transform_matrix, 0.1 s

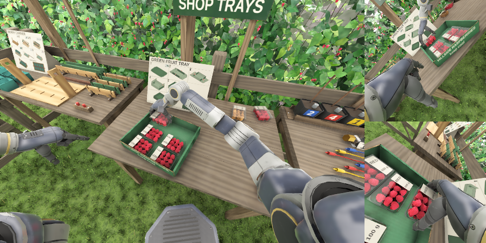R 589 66 79, 0 0 -100, 56 83 0, 96, tips 15 -15 121, 22 110 121, 5 108 125, -12 109 121, -28 104 103. L 377 388 162, 10 -10 -99, -70 70 -14, 72, tips 15 12 123, 15 -105 124, 6 -44 75, -10 -40 67, -22 -39 60. Base. Head -6 49. Camera 111 -6 580, 66 -7 -75, -10 -100 0
right matrix: -0.827 0.562 0.001 0.589 0.562 0.827 0.001 0.066 0.000 0.001 -1.000 0.079; gripper: 0.096; thumb: 0.015 -0.015 0.121; index: 0.022 0.110 0.121; middle: 0.005 0.108 0.125; ring: -0.012 0.109 0.121; little: -0.028 0.104 0.103
left matrix: -0.708 -0.699 0.098 0.377 -0.706 0.701 -0.099 0.388 0.001 -0.139 -0.990 0.162; gripper: 0.072; thumb: 0.015 0.012 0.123; index: 0.015 -0.105 0.124; middle: 0.006 -0.044 0.075; ring: -0.010 -0.040 0.067; little: -0.022 -0.039 0.060
base: 0.000 0.000 0.000
head: -0.099 0.849

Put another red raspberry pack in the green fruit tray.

right matrix: -0.828 0.561 0.002 0.589 0.561 0.828 0.001 0.066 -0.001 0.002 -1.000 0.052; gripper: 0.094; thumb: 0.013 -0.009 0.122; index: 0.021 0.107 0.122; middle: 0.005 0.101 0.127; ring: -0.012 0.102 0.123
left matrix: -0.708 -0.699 0.098 0.377 -0.706 0.701 -0.098 0.388 0.000 -0.139 -0.990 0.162; ring: -0.010 -0.041 0.066; little: -0.021 -0.039 0.059
head: -0.101 0.848
